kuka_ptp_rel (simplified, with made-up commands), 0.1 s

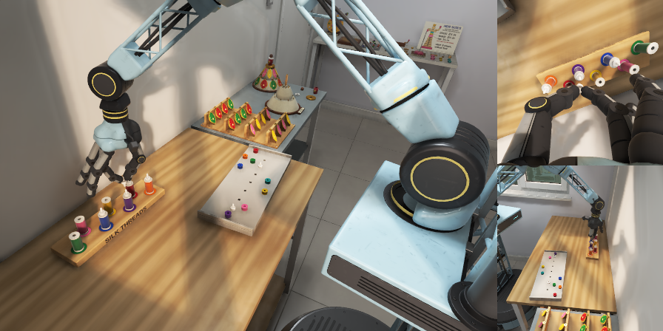R joints 0 48 25 90 -20 46 -43, 774 232 140, 1 7 -100, 27 96 7, 0, tips 0 -13 176, 30 95 175, 0 11 178, -30 103 173. Torso joints 545. Camera 94 637 713, 44 -69 -58, -81 -58 6

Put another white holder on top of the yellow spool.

PTP_REL {A1 -1.04, A2 0.96, A3 -0.13, A4 -1.38, A5 -0.24, A6 0.12, A7 0.31}
